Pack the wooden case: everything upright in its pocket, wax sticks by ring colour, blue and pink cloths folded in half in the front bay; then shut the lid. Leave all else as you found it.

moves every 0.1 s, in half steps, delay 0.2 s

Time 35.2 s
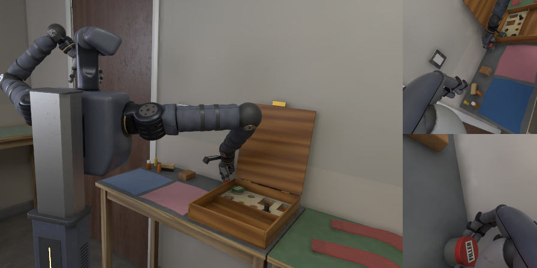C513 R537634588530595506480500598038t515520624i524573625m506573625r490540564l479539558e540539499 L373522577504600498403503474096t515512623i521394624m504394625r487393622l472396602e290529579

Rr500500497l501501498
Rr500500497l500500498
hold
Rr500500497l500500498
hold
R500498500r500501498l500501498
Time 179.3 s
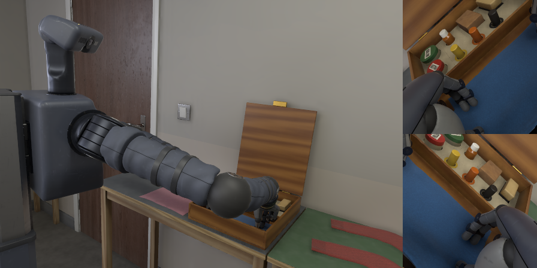C513 R556635486493600503540500592031t515524624i524569625m507570626r490540566l479539560e516565394 L518635514505600495426500433029t515475624i524431625m506431625r490460566l479461560e431573546

R516494522496496500500t502521494i499489497m499490496 L511494521500504504500t500498500i500501500m500501500r500500501l501500500
R519498525496496500500t500497501i500502501m500501501r500500501l500500501 L514498527500504504500t500493498i500504499m500503499r500500499l501500499
R518498527496496500500t500498501i500501501m500500501r500500501l500500501 L515498526497504503500t499502502i501501501m500501501r500500502l500500501
R517498525t499491504i501503502m500502503r500500503l500500502 L515498524497502503500t500499500i500501500m500501500r500500501
R518498523496498500500t500502500i500499500m500498500r500500501 L513498525500502504500t501491498i499504499m500505499r500500499l500499499
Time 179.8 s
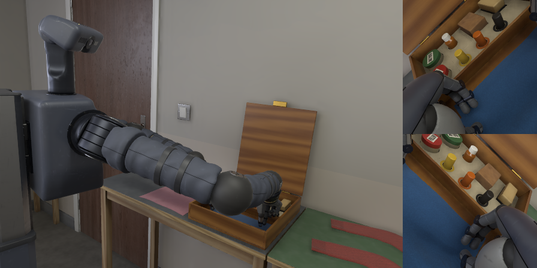C513 R560633491494600499537503593013t516535622i523563624m506564624r490540564l479539558e518567402 L520633519502600494424497435018t515468623i523435625m506435624r490460565l479461558e432571547

R518500521496496500500t499498501i500499500m500499500r500500501 L512500523500504504500t500499500i500501500m500501500r500500501l500500501
R511504517 L509504516t500494499i500503500m500503499r500500499l500500499
R506508508t499497501m500500501 L505508507t499504502i501500501m500500501r500500501l500500501
R503506501 L501508502t500498500i500501500m500502500
R500502500 L498502501500500500500t501489496i499506498m499506498r500499498l501500498
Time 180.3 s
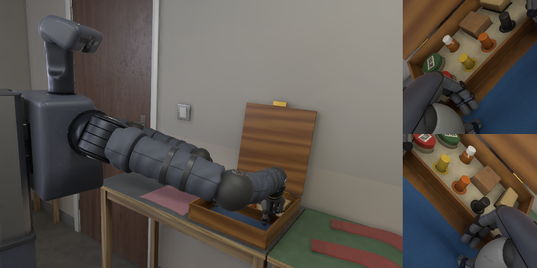C513 R564634496493600496535506594017t515531624i523563625m506563625r490540566l479539559e520569409 L524633524498600493423494436011t516464623i523437625m506439624r490460565l478461559e432570545

Lt500503500i500501500m500499500r500500501l501500501
Lt499506502m500498501r500500501
Lt499511503i501495502m500494502
R501500502 L500500500i500497501
Li500498500
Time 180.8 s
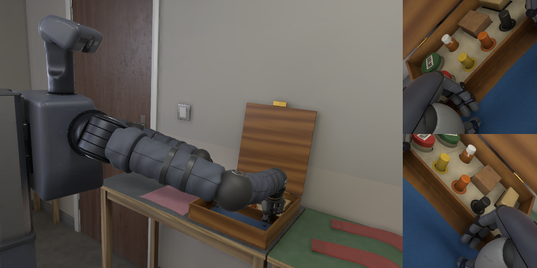C513 R564634496494600496535506594018t515530624i523563625m506563626r490540566l479539559e520569409 L524634524498600493423494436012t515466624i524439625m506439625r490460566l479461560e432570546

hold
Rm500501500
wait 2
R501502502m500502500 L501504502
R501506502 L501506502
R500508500e501498502 L500508500
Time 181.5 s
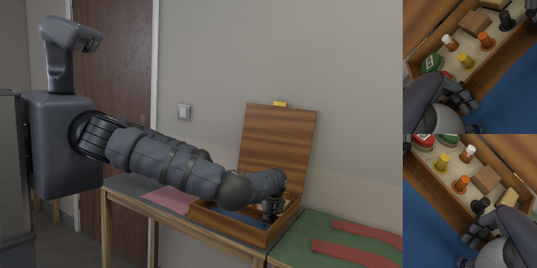C513 R565634496494600496535505594018t515530624i523563625m506562625r490540566l479539559e520569409 L524634524498600493423494436018t515470625i524436625m506436625r490460566l479461560e432570545

R500510500498500501500m500504501e502496504 L500508500
R501512502 L501508502
R501512502 L501506502
Rm500505501 L503506501
Lm501500500
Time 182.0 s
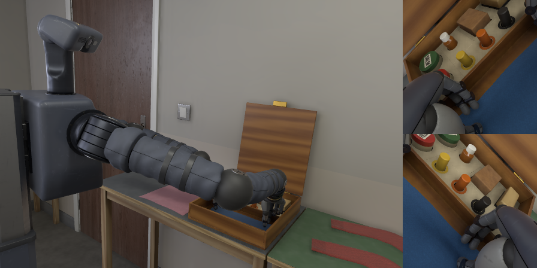C513 R564635496494600497535505593018t515530624i523563625m506561624r490540566l479539559e520569409 L523636524498600493423494436018t515470625i524436625m506436625r490460566l479461560e432571545

Rm500506502
hold
Rm500507502
R500506500 Lt500501500m500499501
R499502498
R497502499m500506501 Lm500498501
R497504499 Li500499501
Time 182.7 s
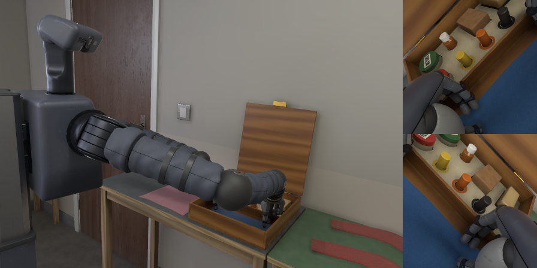C513 R564635496494600497535505594019t515530624i523563625m506565625r490540566l479539559e520569409 L524636524498600493423494436018t515471625i524437625m507438625r490460566l479461560e432571545

R498506501 Lt501500500m500497501
R500508500m501502501 Li500498501
R501508502m501501501 Li500498500m500497501
hold
Rm500500501
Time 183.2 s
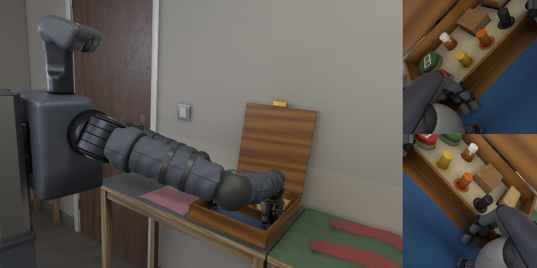C513 R564635496494600497535505593020t515530624i523563625m507566626r490540566l479539559e520569408 L524636524499600493423494436019t515471625i523437625m506437625r490460566l479461560e432571545

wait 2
Rm500501500 Lm499497501
R499504498i500501501m500499500 L501504502t500498499m500499500
Rt501505499i500499500m500497499 Lt500494499i500502500m500502500r500500499l500500499
R502504499t501511497i500496499m499494498r500500498l500500498 Lt500490498i500504499m500504499r500500497l500500497
Rt502516495i499493498m499492497r500500497l501500497 Lt501486496i499506498m500506498
Rt501511496 L498502501t501490497i499505498r500500497l501500497
Rt500504499i500498499m500497499r500500497l501501497 Lt500498500i500502500m500502500r500500497l501500498
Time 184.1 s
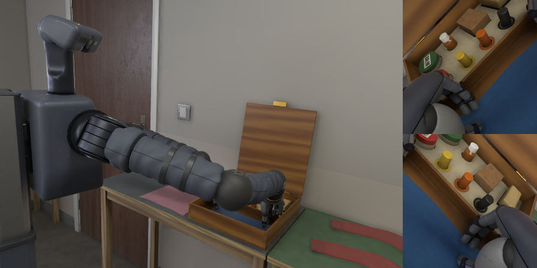C513 R564636496494600496535506593009t516537623i523561625m506560624r490540565l479539558e520569409 L524636524499600493423494436009t515463623i523439625m506440624r490460565l479461558e432571545

Rt498488504i501505502m501506503r500500502l500500502 Lt499506502i501498501m500498501r500500497l500500498
Rm501505503r500500504l500500503 Lm500498501r500500497l500500498
Rt499491503i501503502r500501503 Li500499501m500499501r500499498l500499499
Rt500498501r500500502 Lt500501501
Rt501505499i500498499m500498499r499500500 Li500501500m500501500
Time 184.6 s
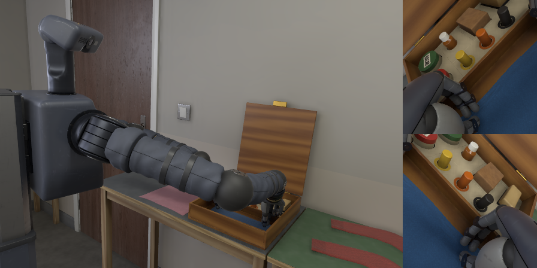C513 R564636495494600496535506593011t515534624i524561625m506560625r490540565l479539559e520569409 L524636524498600493423494436006t515462623i523441624m506441624r490460560l479461555e432571545

Rt501511497i499496498m499496498r500500497l500500498 Lt500497500i500502500m500501500
Rt502516494i499493497m499493497 Lt500496499m500502500r499499499l500499499
Rt502518493i498491497m499492497r500500497l501500497 Lt501495498i500503499m500503499r499499498l500499498
Rt502517492i499491497m500492496r500500497 Lt501495498i500503499m500503499
Rm500494497r500500497l501500498 Lt500497499r500499498l500500498
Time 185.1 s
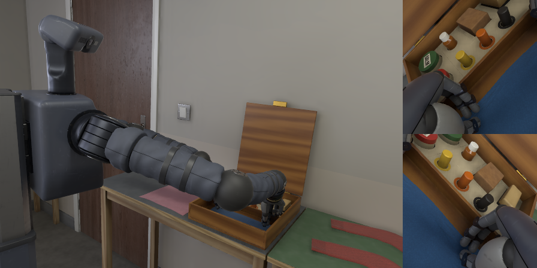C513 R564636495494600496535506593000t516545620i523556623m506555623r490540563l479539557e520569409 L524636524498600493423494436002t515460623i523443625m506443624r490458559l479459554e432571545

Rt499489504i501502502m501504503r500500504l500500503 Lr500499498
Rt499495503i500502501m500502502r500500504 L500500500
Rt500505499i499496499m500497500r499501501l500500501
Rt500497502i500501501m500502501r500500501l500500501 Lt500498500m500501500
Rt500502500i500498500m500499500r500500499l500500499 Lt500497499i499502500m500502500l500499500
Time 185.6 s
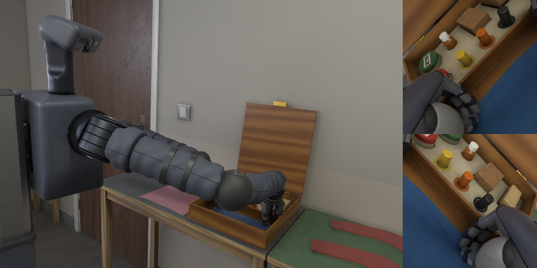C513 R564636496494600496535506593000t516542622i523556624m506555624r490540565l479539559e520569409 L524636524498600493423494436000t516457622i523445624m506445623r490457556l478459551e432571545

Rt501508497i499495498m500496498r500501498l500500498 Lt501496498m500502499
Rt502519491i498490496m499490495r500500497 Lt501495498i499503499m500503499
Rt503521490i498489496m499489495r500500497l501500498 Li500503499
Ri498490496r500500497l501501498 Lt501493498i500504498m500503499
Rt499496503i500498502m501500503r500500504l500500504 Lt499506503i501500501m500500502r500502510l501503508
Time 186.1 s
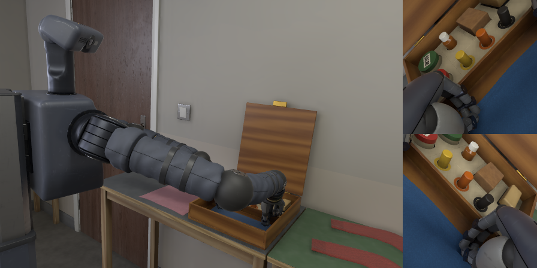C513 R564636495494600496535506593000t516547621i523553624m506551623r490540562l479539556e520569409 L524636524498600493423494436000t516455621i523446624m506447623r490457556l478458551e432571545

Rt499497503i500498501m501499502 Lt499504503i501501501m500502502
Ri500496500m501498501 Lt499502502i500502501
Rt500504500i500495498m500495500 Lt500498501i500504500m500504500
Rt500506497i499495498m499497498 Lt500497500i500505500m500505500
Rt501518492i497491496m499492495r500500498l500500497 Lt500495500i500505499
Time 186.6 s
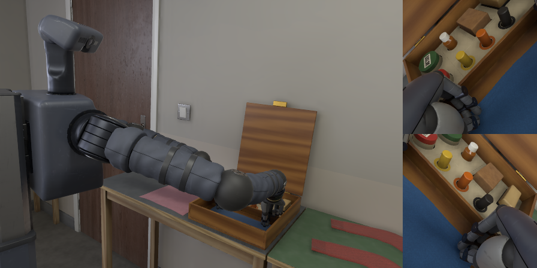C513 R564636496494600496535506593000t516542625i524551626m507550625r490540566l479539560e520569409 L524636524498600493423494436000t515458624i524447625m506449625r490459566l479461559e432571545

Rt503528486i495486494m498488492r500500497l501500497 Li499505499
Rt503528487m499487493 Lt500494498m500503499
Ri495485494r500500497l501501497 Lt501484493i497509497m499508496r500500498l500500498
Rr500500497 Lt503474487i495514494m498513492r500500497l501500497
R500500500l500500498 L500502500t503471485i495515493m497514491
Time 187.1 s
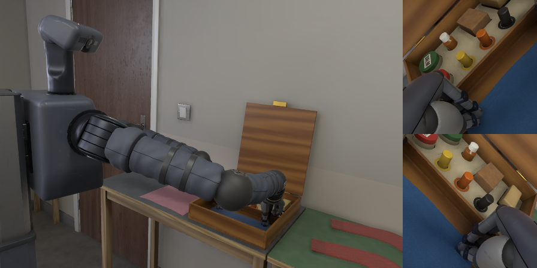C513 R564636495494600496535506593000t516547623i525550626m505547624r490540562l479539556e520569409 L524636524498600493423494436000t516457625i524450626m507452626r490459566l478461559e432571545

R500492500i493489495r500500497l500500498 L500496500m498513492r500500497l501499497
R500486500l500500498 L500488500t503473487r500500497
R501484502t503519490m500496498r500501497l500501498 L500484500l500500498
R500484500i498486493m500498499l500501498 L500482500r500500497l500500498
R500484500t503500500i503497499m500507505r499501499 L499482503i497516493l500500498
